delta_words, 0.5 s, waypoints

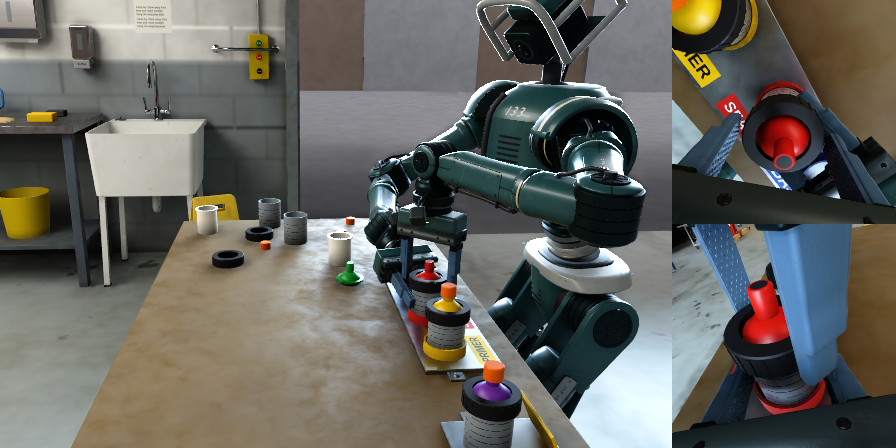R 167 444 1014, 32 34 -89, -94 0 -34, 56. L 168 403 1010, 0 100 0, -79 0 62, 79. Base. Camera 490, 0 29 96, 100 -1 0

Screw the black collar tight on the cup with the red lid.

R right 0 tipaway 0 close 9 L away 1 tipaway 0 close 22 B500500500
